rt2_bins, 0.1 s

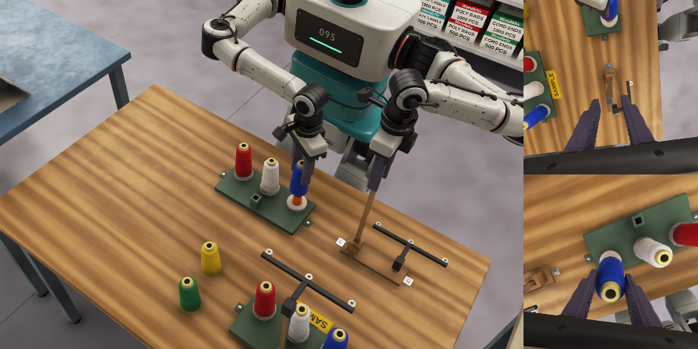R 377 110 158, 0 0 -100, -44 -90 0, 45. L 387 316 307, 0 0 -100, -100 -6 0, 36. Base. Camera 1116 529 1144, -52 -38 -76, -62 78 3

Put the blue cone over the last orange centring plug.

0 128 127 123 128 128 128 198 128 128 128 128 128 128 183 128 128 128
